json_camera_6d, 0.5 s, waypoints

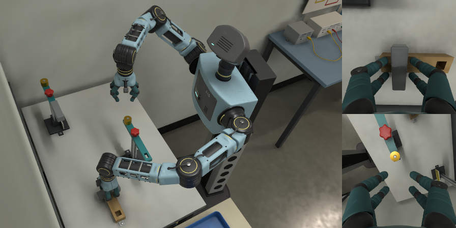R -194 -76 1330, -13 64 76, -98 3 -19, 43, tips 19 -30 131, 19 30 131, -19 30 131, -19 -30 131. L -266 329 1361, -13 64 76, 50 70 -50, 43, tips 19 30 131, 19 -30 131, -19 -30 131, -19 30 131. Base. Camera 2125, 12 -64 -76
{"right": {"position": [-0.194, -0.076, 1.330], "rotation": [0.143, 0.767, -0.625, -0.982, 0.030, -0.187], "gripper": 0.043, "thumb": [0.019, -0.030, 0.131], "index": [0.019, 0.030, 0.131], "middle": [-0.019, 0.030, 0.131], "ring": [-0.019, -0.030, 0.131]}, "left": {"position": [-0.266, 0.329, 1.361], "rotation": [0.855, -0.315, 0.411, 0.501, 0.703, -0.504], "gripper": 0.043, "thumb": [0.019, 0.030, 0.131], "index": [0.019, -0.030, 0.131], "middle": [-0.019, -0.030, 0.131], "ring": [-0.019, 0.030, 0.131]}, "base": [0.000, 0.000, 0.000]}

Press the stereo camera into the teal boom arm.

{"right": {"position": [-0.194, -0.076, 1.331], "rotation": [0.143, 0.768, -0.625, -0.982, 0.030, -0.187], "gripper": 0.043, "thumb": [0.019, -0.030, 0.131], "index": [0.019, 0.030, 0.131], "middle": [-0.019, 0.030, 0.131], "ring": [-0.019, -0.030, 0.131]}, "left": {"position": [-0.266, 0.328, 1.361], "rotation": [0.855, -0.315, 0.411, 0.501, 0.704, -0.504], "gripper": 0.023, "thumb": [0.019, 0.022, 0.130], "index": [0.019, -0.020, 0.130], "middle": [-0.019, -0.020, 0.130], "ring": [-0.019, 0.020, 0.130]}, "base": [0.000, 0.000, 0.001]}
